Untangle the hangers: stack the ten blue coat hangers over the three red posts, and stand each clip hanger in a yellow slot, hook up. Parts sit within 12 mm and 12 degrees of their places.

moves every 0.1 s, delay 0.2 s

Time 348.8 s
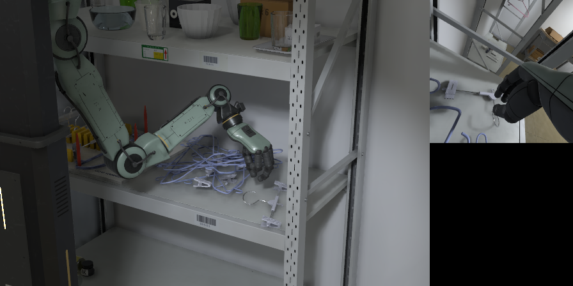C521 R533708726513599504572494431014t520539648i531573650m508573650r486548580e434684693

R477508499505519485500
R481507498504516487500
R488505499502511492500
R494503500501506497500
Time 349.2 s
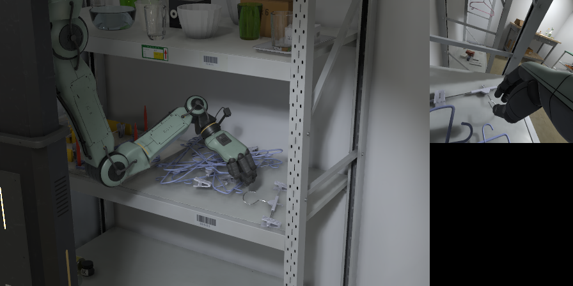C521 R524711725538592504546485413015t520539648i531573650m508573650r486549580e424687690

hold
R500500500500500500500
R500500500
hold
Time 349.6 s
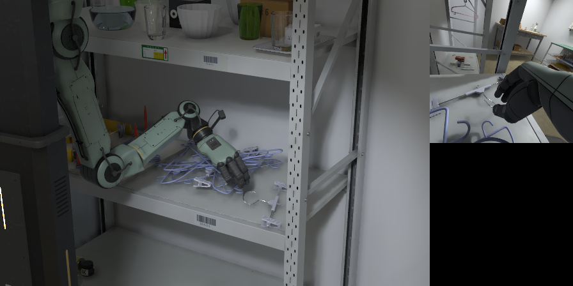C521 R521712725543590502538484409015t520539648i531573650m508573650r486549580e423687690

R501502500
R503507500
R506513500500500501500
R509520501
R510521501
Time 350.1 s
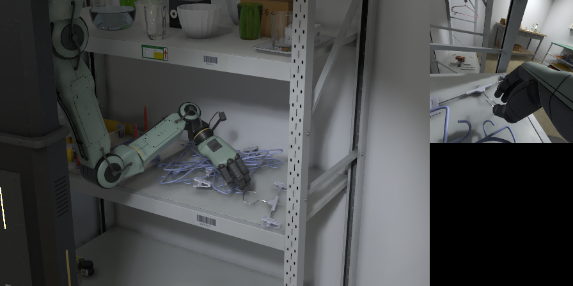C521 R523715725543590502538484409015t520539648i531573650m508573650r486549580e424687690

R507515500
R504507500
R501503500
hold
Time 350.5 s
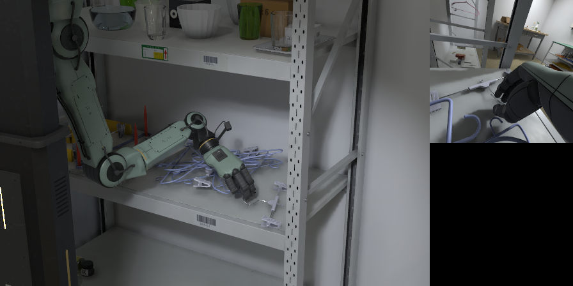C521 R526722725542591502538484409015t520539648i531573650m508573650r486549580e425687691

hold
hold
R501501500t500502501i500497500m500497500
R501502500t500504501i500495500m500495500
Rt500505500i500495500m500494500
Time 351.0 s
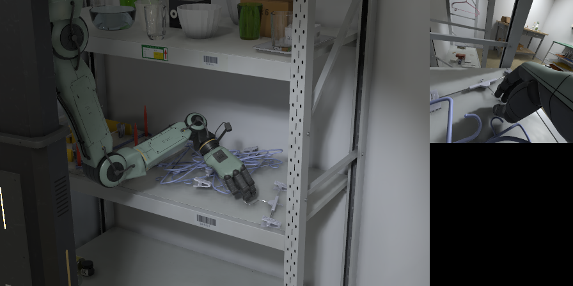C521 R526722725542591502538484409014t520540649i531573650m508572650r486549580e425687691

Rt500506500i500495500m500494500
Rt500506500i500494500m500494500
Rt500505500i500494500m500495500
Rt500504498i500498499m500498498
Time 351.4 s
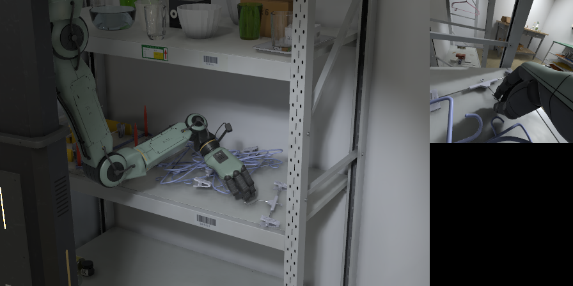C521 R526723725542591502538484409001t520545649i531567651m508566651r486549580e425687691

Rt501510496i499496498m499496497r500500497
Rt501516494i498494497m499494496r500500496
Ri498493497
Rt501511496m500495498r500500497
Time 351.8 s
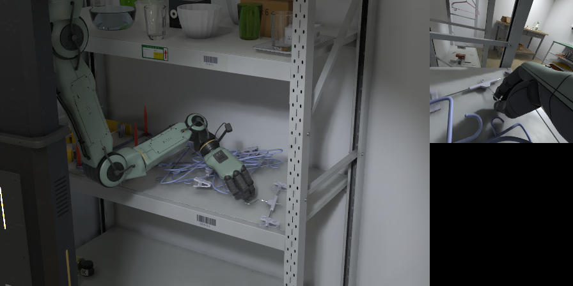C521 R526723725542591502538484409000t520551647i530564650m508562649r486549577e425687691

Rr500500497
R501499500t501506498i499496499m500497499r500500497
R503495499497499500500t500502500i500498500m500499500r500501497
R506489499494499499500r500501497
R511480498489499498500t500503499r500501497
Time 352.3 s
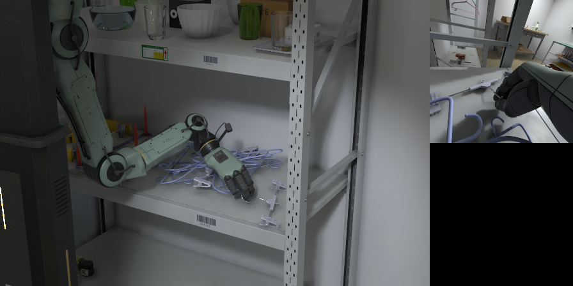C521 R527722725542591502539484409000t520552647i530564650m508562649r486549573e425686691

R515474497485499497500t500504499i499497499m500497499r500501497
R516473496485499496500t500505499r500501498
R515473496487499496500t500506498i499496499m499496499r500501498
R516473495488499497500t501508497i499495498m499495498r500501499
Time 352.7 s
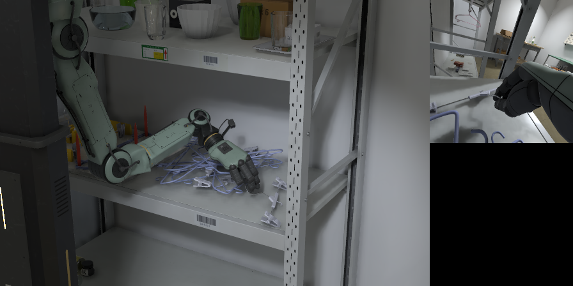C521 R532713723545588486539466414000t520551648i530563650m508562649r486550569e430684696

R517472494489499497500t500507497m499496498r500501499
R517473494491500498500
R516474495493500498500t501508497m500496498
R516474495495499499500t500505499i500497500m500497499
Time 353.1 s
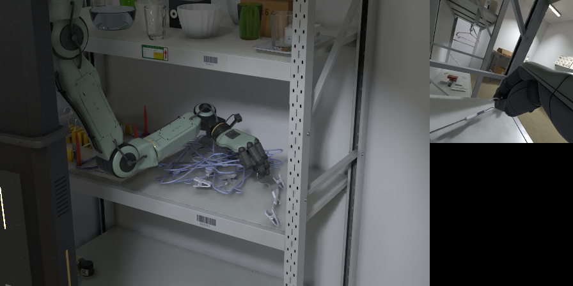C521 R540700720549582472539450422000t520551648i530562649m508561649r486552568e435682700

R516474494497499499500t500504499i500499500m500498499
R513479495498500499500
R508486497498500499500i499497499m500497499r500500501
R504493499
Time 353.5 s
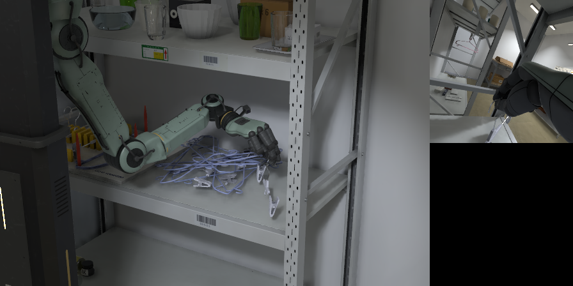C521 R547689717550580467539445426000t520551648i531562650m508561650r486552567e440679702

hold
hold
Rt500506498
Rm500497498
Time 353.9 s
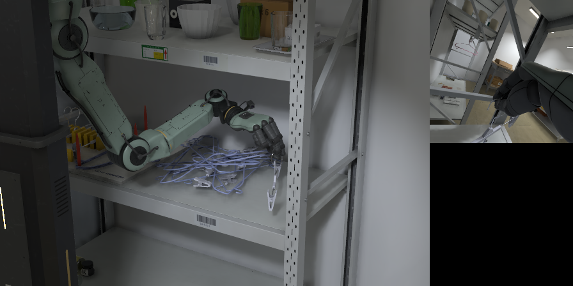C521 R548686717551579466538443427000t520551648i530562650m508561650r486552568e441679702

R499498500r500500499
R499494499t501507498
R499482497
R499470495i499497498m499496498
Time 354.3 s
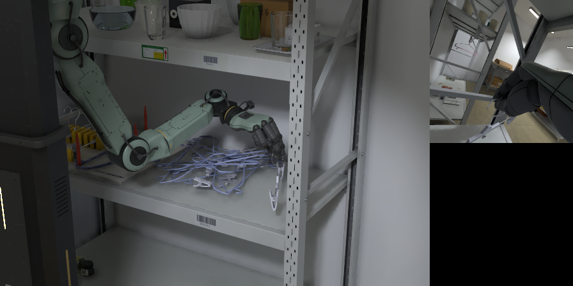C521 R548686717551579466538443427000t520551648i530562650m508561649r486552568e440679702

R497462494t500507497
R494459496500499499500
R487466505500496499500t500507498
R479477515499493499500t501509497i499495499m500495498
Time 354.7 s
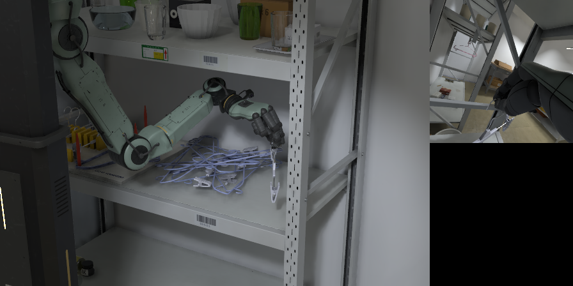C521 R547672715551579466539444427000t520552648i530562649m508561650r486552567e442678703

R472486524499490499500t501510497
R468493531499488498500t501512496i499494498m500494497
R466496533499487498500
R465496533500486498500t501513495i499495497m499493496
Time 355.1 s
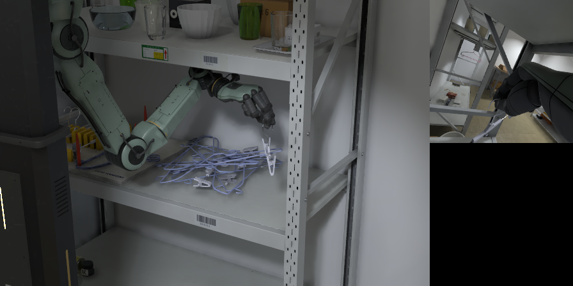C521 R537662723556578473547443433000t520552648i530561650m508561650r486552567e434681703

R464496534500486498500i499495498
R463496536500486498500
R463497535500486499500
R465497534500486499500
